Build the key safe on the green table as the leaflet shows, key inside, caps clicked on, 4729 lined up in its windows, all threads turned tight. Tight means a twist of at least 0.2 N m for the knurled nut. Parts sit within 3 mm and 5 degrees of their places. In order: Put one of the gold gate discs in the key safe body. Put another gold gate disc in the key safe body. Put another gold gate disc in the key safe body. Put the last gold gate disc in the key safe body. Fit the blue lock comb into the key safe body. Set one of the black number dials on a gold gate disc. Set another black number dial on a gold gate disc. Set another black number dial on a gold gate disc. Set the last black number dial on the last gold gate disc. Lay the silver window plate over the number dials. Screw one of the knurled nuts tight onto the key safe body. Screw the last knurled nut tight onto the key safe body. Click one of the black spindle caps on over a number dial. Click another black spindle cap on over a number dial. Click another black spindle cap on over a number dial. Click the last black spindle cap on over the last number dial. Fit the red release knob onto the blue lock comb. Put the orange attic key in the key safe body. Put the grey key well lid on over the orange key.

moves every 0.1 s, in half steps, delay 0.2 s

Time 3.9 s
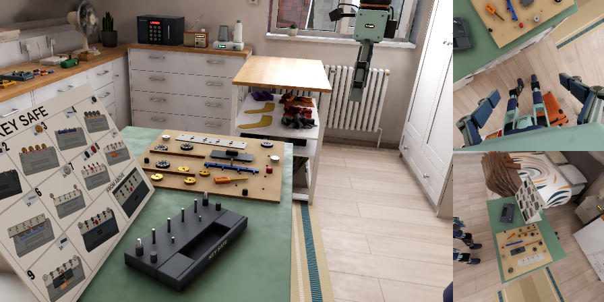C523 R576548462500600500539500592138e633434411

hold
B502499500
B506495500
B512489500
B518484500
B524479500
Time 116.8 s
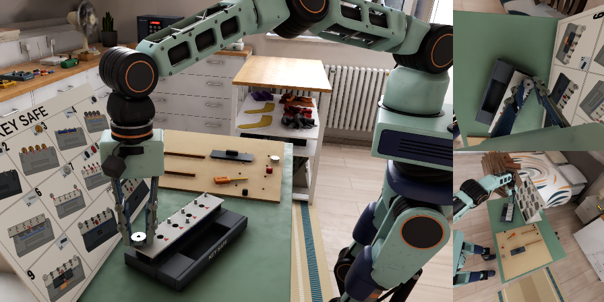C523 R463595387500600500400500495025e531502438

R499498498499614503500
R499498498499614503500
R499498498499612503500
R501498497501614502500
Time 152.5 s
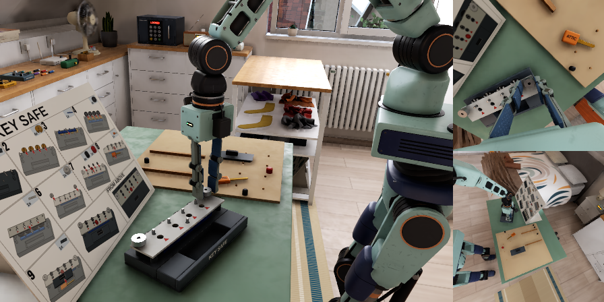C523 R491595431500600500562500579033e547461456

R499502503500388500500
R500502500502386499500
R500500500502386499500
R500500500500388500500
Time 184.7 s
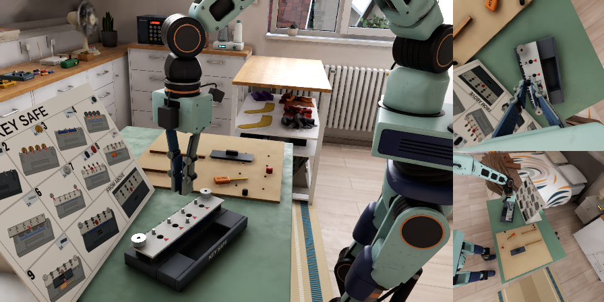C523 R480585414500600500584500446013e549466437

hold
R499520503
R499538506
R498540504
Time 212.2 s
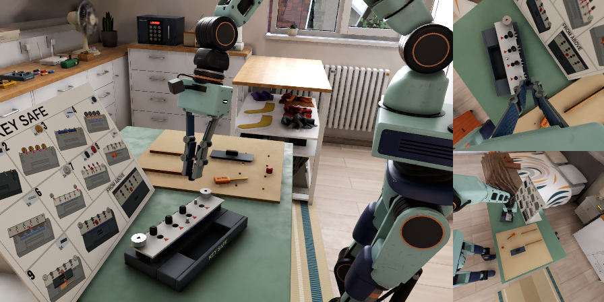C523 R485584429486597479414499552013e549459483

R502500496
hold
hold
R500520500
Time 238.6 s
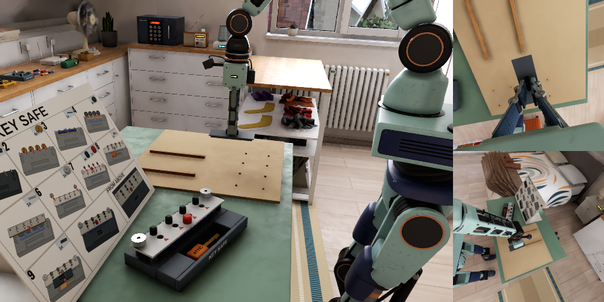C523 R507584498499600500509500600011e565448494

R480500368498458501500
R482500370497458499500
R481500370499458498500
R480500371500460500500
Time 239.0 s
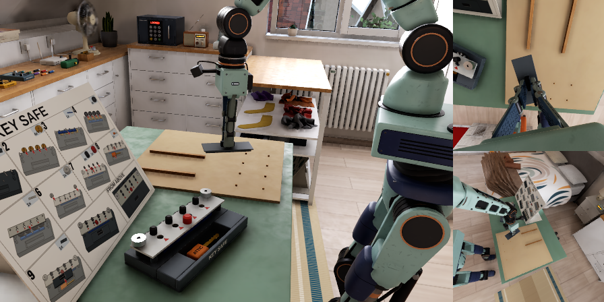C523 R503583469500600501477499597011e561449484

R481500370498460501500
R481500370498458501500
R481500373498458501500
R482500370498458501500
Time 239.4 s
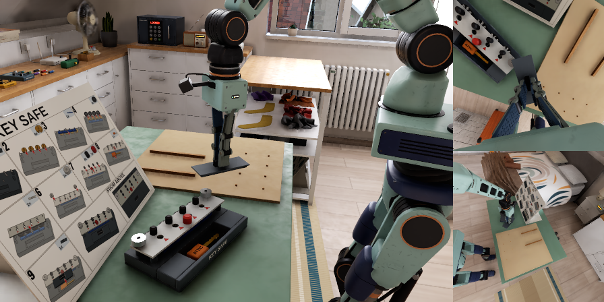C523 R499583441501600501448499585011e554453473

R483500371498460501500
R483502379498462501500
R487516410498472501500e469546458
R493532447498484501500
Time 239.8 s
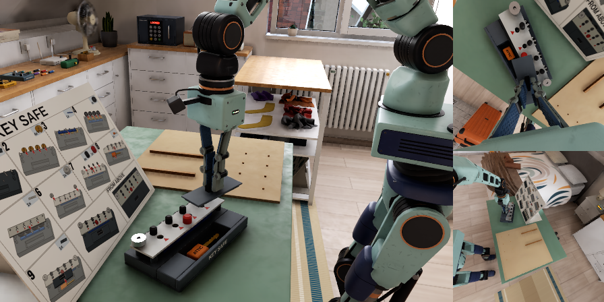C523 R495583413501600501424500565011e546461461

R497532478498492501500
R498520494
R500508500
hold
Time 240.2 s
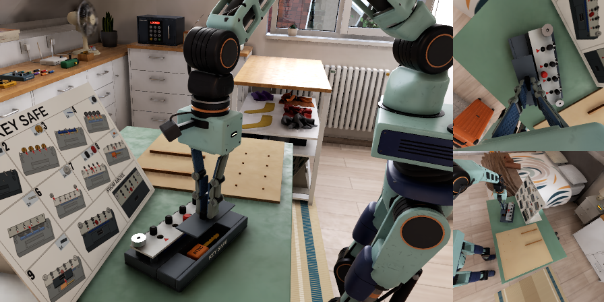C523 R493589399500600501415500553011e541469454

R498500501
hold
R500502500
R500520500
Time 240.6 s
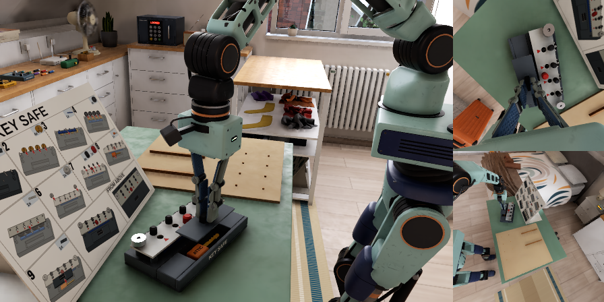C523 R493590399500600501415500553011e541470454

R500540500
R498542501
R498532501
R500522500
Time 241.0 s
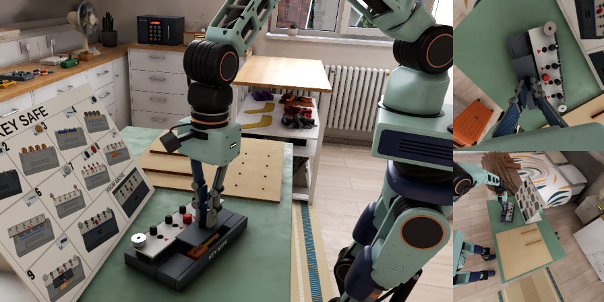C523 R493594399500600501415500553011e539472453

R500516500
R500508500
hold
hold
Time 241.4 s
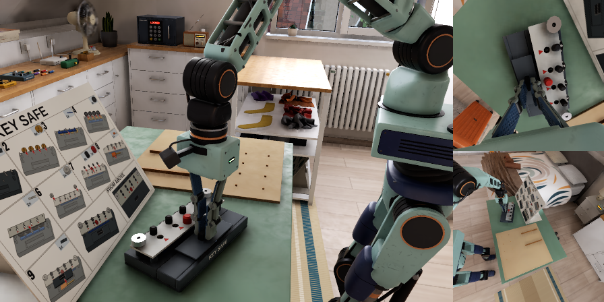C523 R493600399500600501415500553011e538475452

R500502500
R500504500
R500504500
hold
hold
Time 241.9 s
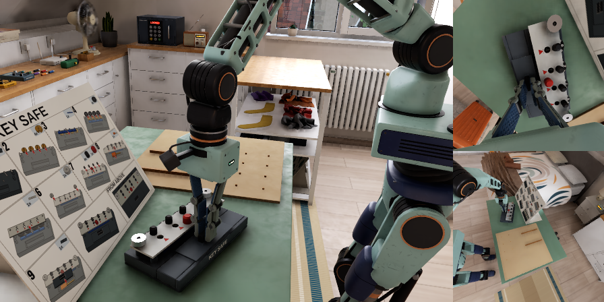C523 R493601399500600501415500553011e537476452

R500502500501500497510
R500502500501500497508
hold
hold
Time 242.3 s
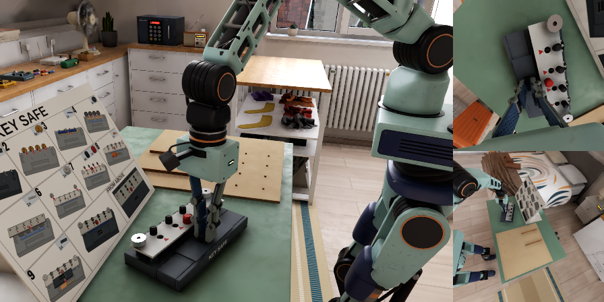C523 R493601399501600500415500553012e537476452

hold
hold
R500470500
R500440500500500500506
R501420502
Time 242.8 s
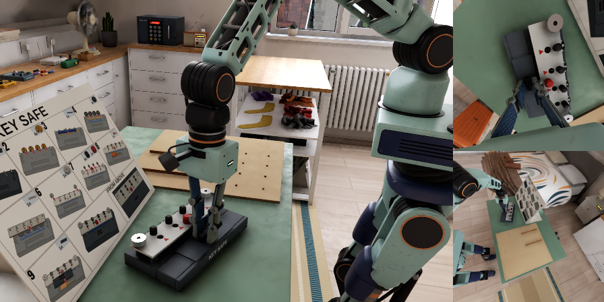C523 R493601399501600501415501553019e537477452

R503418501500500500529
R501422497
R500430500500500500540
R500434500
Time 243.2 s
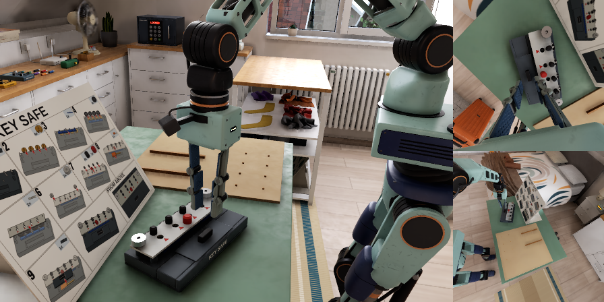C523 R493584399500600500415500553037e542468455

R500436500502500499536
R500438500
R500442500500500500518
R500456500
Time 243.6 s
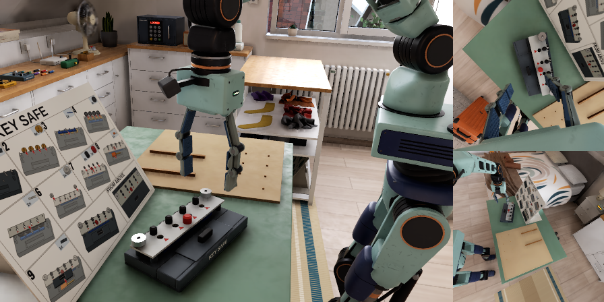C523 R493569399500600500415500553089e547462456

R500474500
R500488500
hold
hold
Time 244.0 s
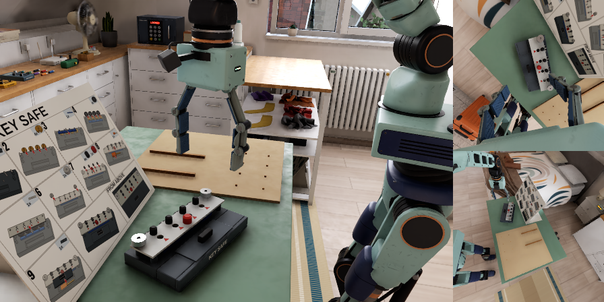C523 R493561399500600500415500553100e550458457

hold
hold
hold
hold
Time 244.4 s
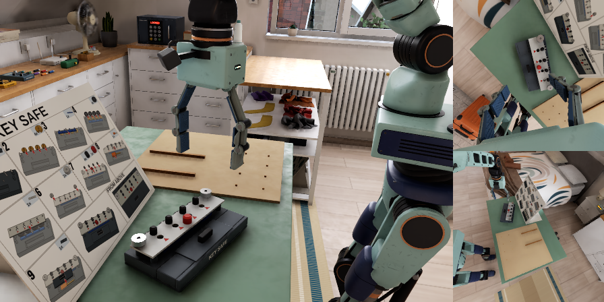C523 R493561399500600500415500553100e550458457

hold
hold
hold
hold
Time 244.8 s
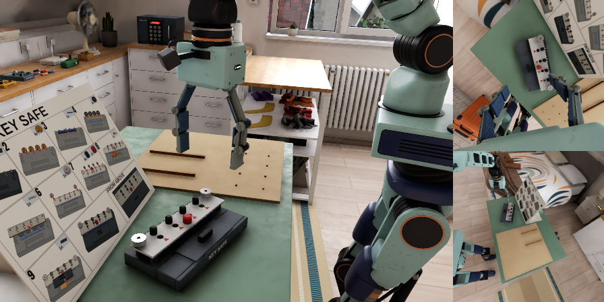C523 R493561399500600500415500553100e550458457

done
